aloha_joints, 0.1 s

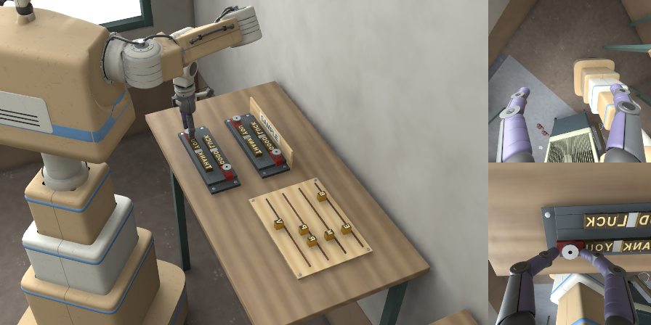R joints 91 38 -121 122 -63 -15 -46, 286 -265 42, 0 0 -100, -81 -58 0, 33, tips 0 -25 146, 0 25 146. L joints 135 41 -122 117 -74 28 -109, 347 299 275, 0 0 -100, 0 -100 0, 126, tips 0 75 146, 0 -74 147. Torso joints 547. Base. Camera -1051 -837 1239, 70 21 -68, 28 -96 0
[2.364, 0.710, -2.136, 2.048, -1.295, 0.496, -1.900, 1.00, 0.000, 0.075, 0.146, 0.000, -0.074, 0.147, 1.591, 0.670, -2.110, 2.130, -1.101, -0.270, -0.799, 0.26, 0.000, -0.025, 0.146, 0.000, 0.025, 0.146, 0.547, 0.000, 0.000, 0.000]

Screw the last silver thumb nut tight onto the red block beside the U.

[2.362, 0.711, -2.137, 2.049, -1.294, 0.495, -1.900, 1.00, 0.000, 0.075, 0.146, 0.000, -0.074, 0.147, 1.614, 0.668, -2.147, 2.142, -1.069, -0.276, -1.257, 0.26, 0.000, -0.025, 0.146, 0.000, 0.025, 0.147, 0.548, 0.000, 0.000, 0.000]
